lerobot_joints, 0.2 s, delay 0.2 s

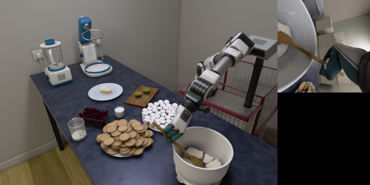R joints -59 47 -56 79 26 19 -37, 1012 165 175, 41 -50 -76, 82 57 6, 1, tips 19 34 106, 19 56 108, 6 45 63, -10 43 55. Camera 1478 556 739, -56 -65 -51, -74 67 -5
{"j1.pos": -58.7, "j2.pos": 47.4, "j3.pos": -55.9, "j4.pos": 78.9, "j5.pos": 26.3, "j6.pos": 19.2, "j7.pos": -36.6, "grip.pos": 1, "thumb_x.pos": 18.9, "thumb_y.pos": 34.5, "thumb_z.pos": 105.8, "index_x.pos": 19.1, "index_y.pos": 56.3, "index_z.pos": 108.2, "middle_x.pos": 6.3, "middle_y.pos": 44.7, "middle_z.pos": 62.9, "ring_x.pos": -10.1, "ring_y.pos": 43.5, "ring_z.pos": 55.5}

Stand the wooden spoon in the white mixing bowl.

{"j1.pos": -59.0, "j2.pos": 47.4, "j3.pos": -56.1, "j4.pos": 79.0, "j5.pos": 26.2, "j6.pos": 19.4, "j7.pos": -36.3, "grip.pos": 28, "thumb_x.pos": 16.3, "thumb_y.pos": 16.4, "thumb_z.pos": 106.7, "index_x.pos": 17.3, "index_y.pos": 77.3, "index_z.pos": 107.5, "middle_x.pos": 6.3, "middle_y.pos": 43.2, "middle_z.pos": 68.9, "ring_x.pos": -10.1, "ring_y.pos": 41.0, "ring_z.pos": 60.5}
